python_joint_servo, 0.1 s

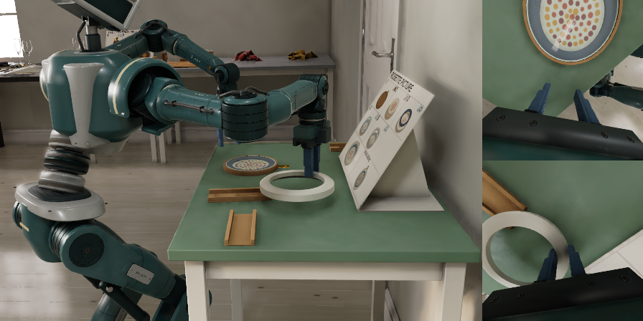R joints -36 88 38 111 -91 93 -84, 351 -458 57, -1 -1 -100, 97 24 -1, 22. L joints 113 -3 -115 88 -64 68 153, 405 -74 53, 0 1 -100, -96 29 0, 46. Torso joints 245. Base. Camera -580 -1272 468, 62 72 -29, 75 -66 -4
right.servo_j([-0.633, 1.543, 0.668, 1.936, -1.585, 1.626, -1.469])
right.gripper.move(0.022)
left.servo_j([1.965, -0.047, -2.008, 1.529, -1.122, 1.178, 2.675])
left.gripper.move(0.046)
torso.move(0.245)
base.move(0.000, 0.000, 0.000)

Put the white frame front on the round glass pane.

right.servo_j([-0.669, 1.698, 0.620, 1.952, -1.499, 1.500, -1.258])
right.gripper.move(0.000)
left.servo_j([1.972, -0.015, -2.015, 1.565, -1.128, 1.171, 2.674])
